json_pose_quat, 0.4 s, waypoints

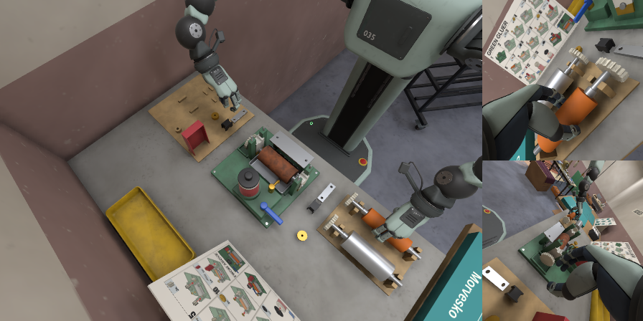R 517 -201 167, 1 -1 -100, -1 100 -1, 30, tips 12 18 104, 20 61 105, 5 61 105, -8 34 55. L 450 322 48, 1 1 -100, -100 1 -1, 40, tips 11 -12 105, 19 -65 105, 5 -65 106, -9 -36 47. Base. Camera 779 164 715, -26 -34 -90, -72 69 -5
{"right": {"position": [0.517, -0.201, 0.167], "rotation": [0.007, -0.004, 1.000, -0.006], "gripper": 0.030, "thumb": [0.012, 0.018, 0.104], "index": [0.020, 0.061, 0.105], "middle": [0.005, 0.061, 0.105], "ring": [-0.008, 0.034, 0.055]}, "left": {"position": [0.450, 0.322, 0.048], "rotation": [0.007, -0.705, 0.709, 0.003], "gripper": 0.040, "thumb": [0.011, -0.012, 0.105], "index": [0.019, -0.065, 0.105], "middle": [0.005, -0.065, 0.106], "ring": [-0.009, -0.036, 0.047]}, "base": [0.000, 0.000, 0.000]}

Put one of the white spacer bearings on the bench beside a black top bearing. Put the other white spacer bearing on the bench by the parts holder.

{"right": {"rotation": [0.007, -0.005, 1.000, 0.000]}, "left": {"position": [0.450, 0.323, 0.048], "gripper": 0.054, "thumb": [0.013, -0.006, 0.105], "index": [0.019, -0.073, 0.105], "middle": [0.005, -0.071, 0.106], "ring": [-0.008, -0.034, 0.053]}}
